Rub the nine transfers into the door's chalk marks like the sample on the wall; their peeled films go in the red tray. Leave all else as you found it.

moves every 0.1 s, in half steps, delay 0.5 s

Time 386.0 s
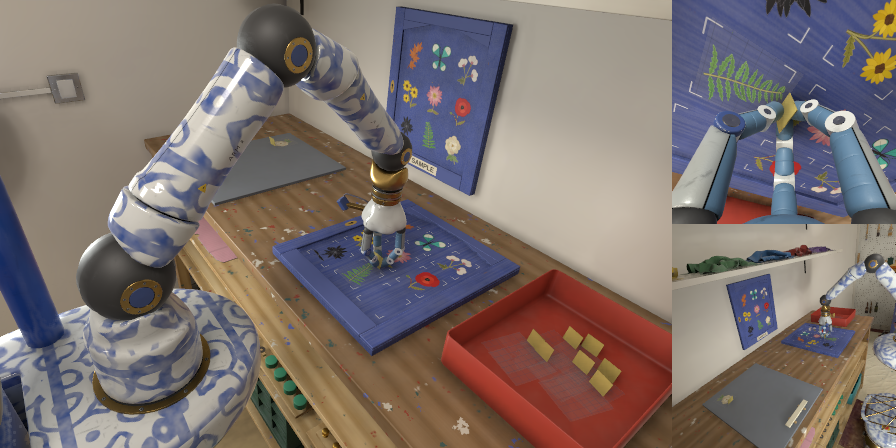C532 R527644438500600500581500559003t500490647i508506647m493505648e482532394

R491500495521500470500
R492498493521500470500m525484479
R492500493523500471500t500520488
R490500492523500471500
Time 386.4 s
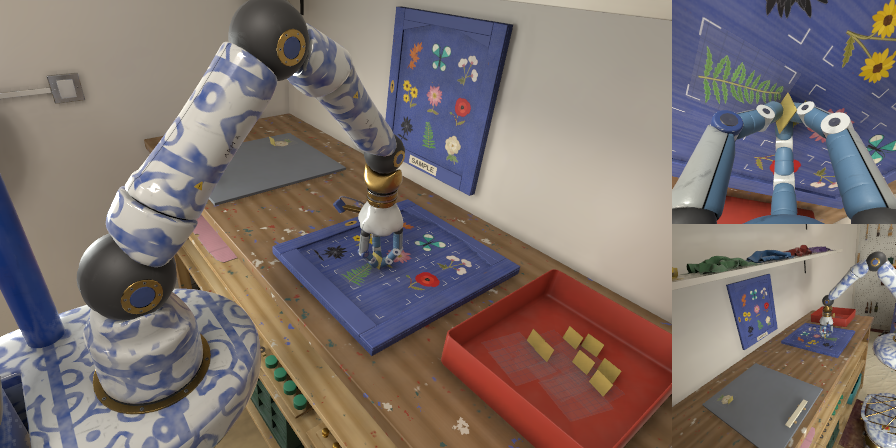C532 R526644438509599508580488559000t500492647i506505647m494505646e476527391

R489500492521500470500
R489500492521500470500t500519488
R490500492521502470500
R493500492520502472500
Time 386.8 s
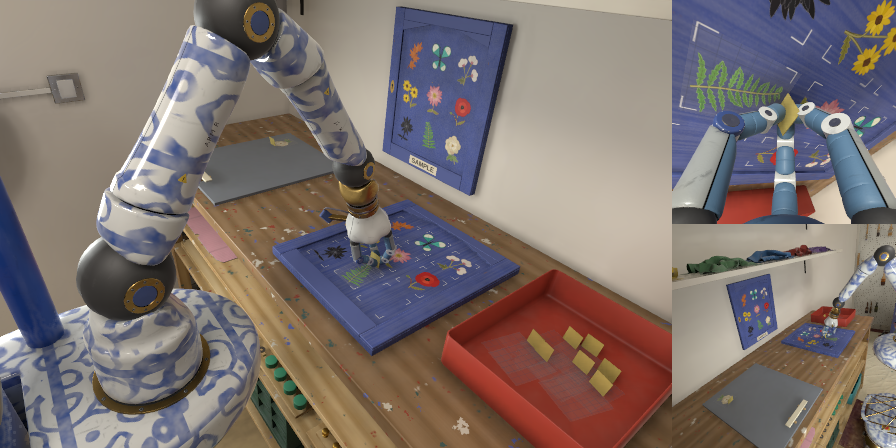C532 R525643437530593522574463555000t500493645i505505646m495505646e468523389

R497502494512500482500
hold
hold
hold
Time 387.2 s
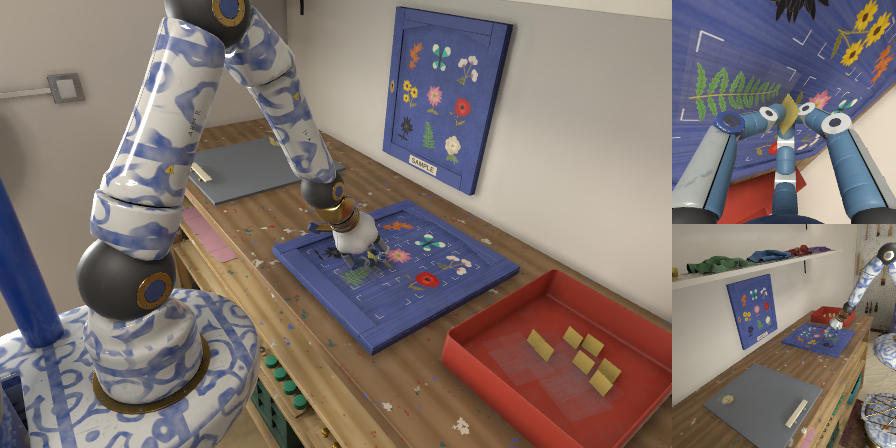C532 R523642436549578538563438546000t500494645i505506646m495506646e460522395

hold
hold
Rt500514492i481487486m519487486
Rt500505498i493495496m507495496
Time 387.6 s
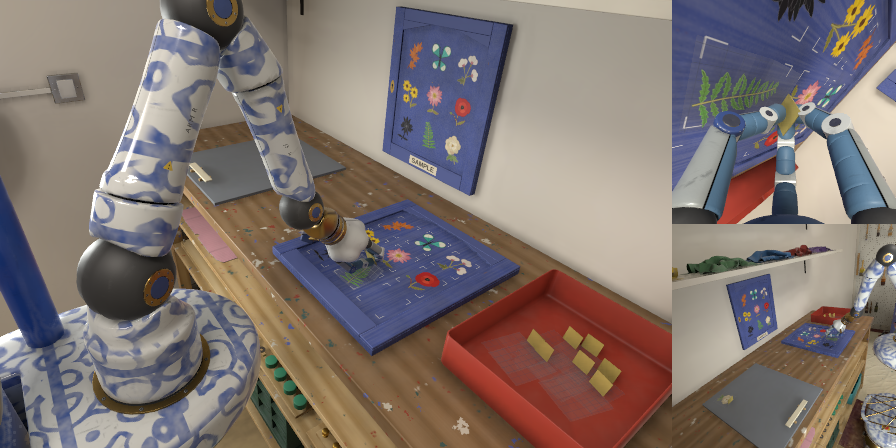C532 R522642435555572542558431543000t500494645i505506646m495505646e459523397

Rt500499500i501500500m499500500
Rt500499500i501500500m499500500
Rt500498499i501500499m499500499
Rt500498500i501500499m499500499
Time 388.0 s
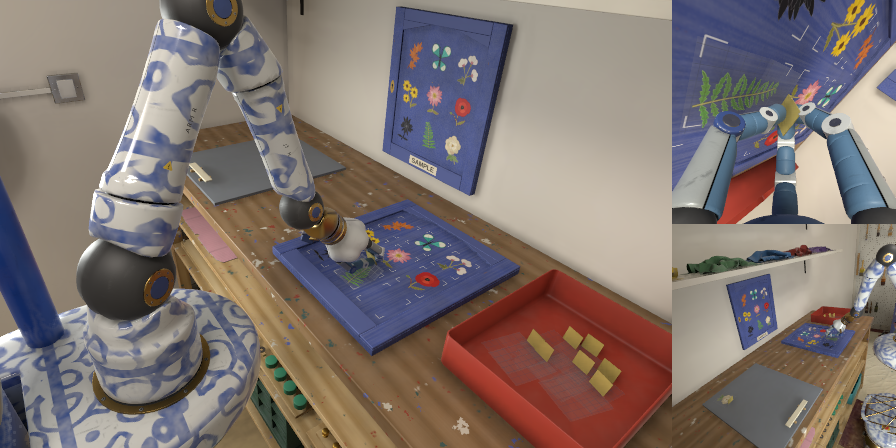C532 R522641435555572542558431543000t500494645i505506646m495506646e459523397

Rt500495500i504501499m495501499
Rt500494501i505500500m494501500
Rt500493501i505500500m494500500
Rt500494501i504499500m495499500
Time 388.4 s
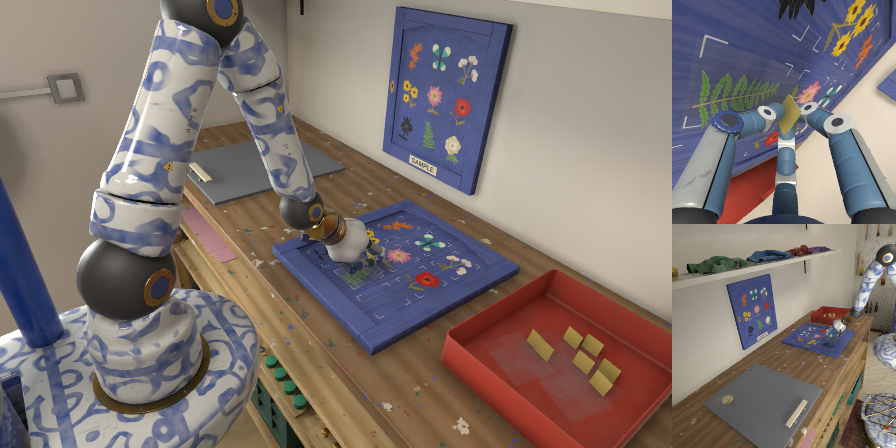C532 R523642435555572542558431543004t500492645i508508647m493507647e459523397

Rt500494502
Rt500497502m499499500
Rt500504498i493495496m508496496
Rt500512494i483489490m518490490
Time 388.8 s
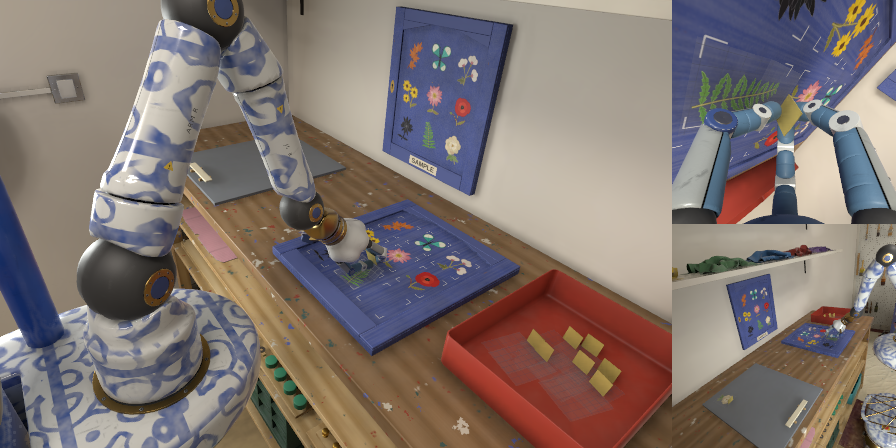C532 R523642435555572542558431543012t500487645i512509646m488509647e459523397

Rt500519489i475485482m526486482
Rt500514493i481488486m520488486
R503502499t500504497i491494493m509494493
R505498496t500489502i507503501m492503501
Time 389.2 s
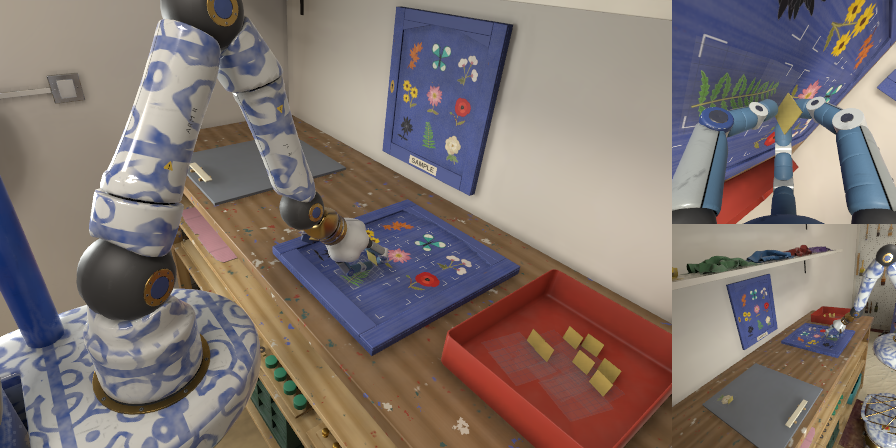C532 R523642435555572542558431543015t500486646i513508646m486507646e459523397

R506496489497498505500t500479504i519510504m481510504
R502496483492496510500t500479504i520511504m480511504
R501494482491488513500t500487503i515508504
R500496484490482515500
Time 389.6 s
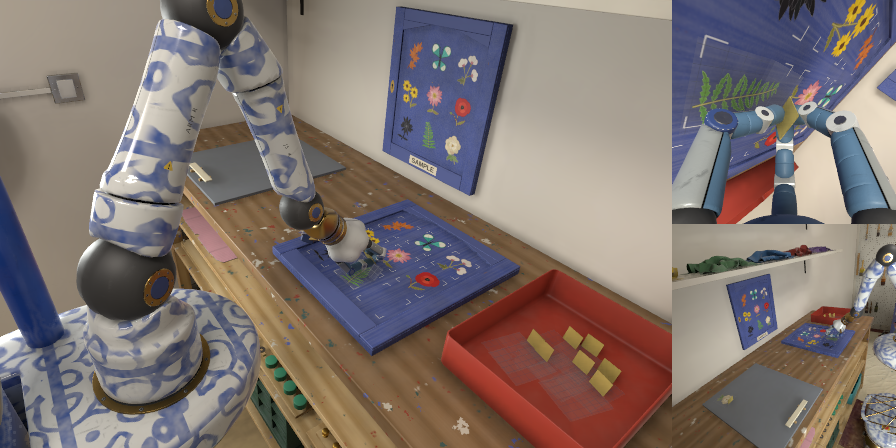C532 R523642435555572542558431543000t500492642i506504642m495504642e459523397

R501496485488478514500
R501496487488478514500i501501500
R499498490489480512500
R500502491491484509500
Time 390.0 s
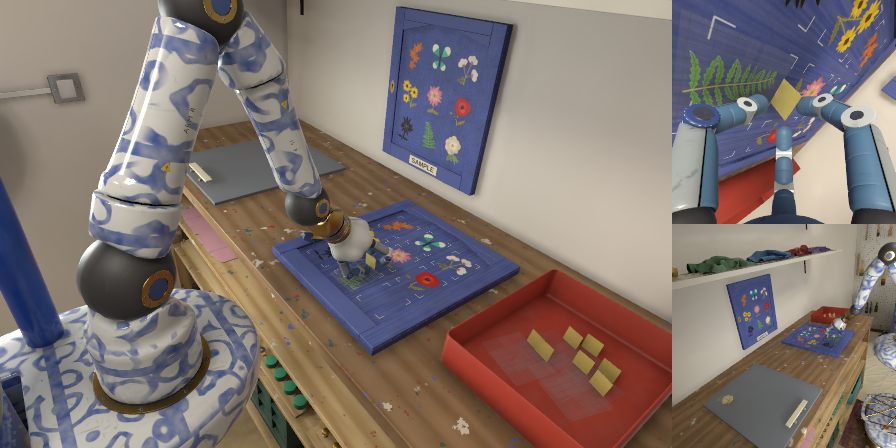C532 R523641432549577541560436548040t500470646i523513646m476513646e461521391

R496508495491484509500
R496506495489484508500
R503498495489480508500e574526381
R501496494489476508500
